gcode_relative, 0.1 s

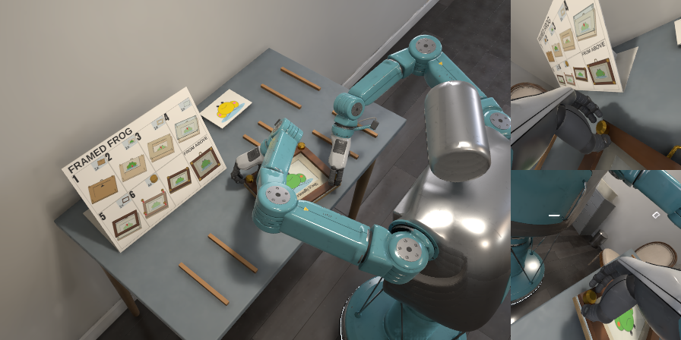R 409 -8 51, 0 -1 -100, -34 94 -1, 34, tips 15 23 124, 24 72 126, 6 72 125. L 612 166 51, 1 0 -100, -64 -77 0, 34, tips 15 -22 124, 24 -71 125, 6 -71 125. Base. Camera 43 808 1234, 39 -46 -80, -77 -64 -1

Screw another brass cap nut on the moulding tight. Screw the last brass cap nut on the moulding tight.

T1 G91 G1 X-0.1 Y0.3 Z0.3 A0.0 B0.1 C9.1 S32.3
T1 M100 (thumb) -0.1 2.2 -0.1
T1 M100 (index) 0.0 -2.5 -0.5
T2 G91 G1 X-0.5 Y-0.3 Z0.2 A0.1 B0.1 C9.1 S32.6
T2 M100 (index) 0.0 2.0 0.0
T2 M100 (middle) 0.0 1.5 0.0
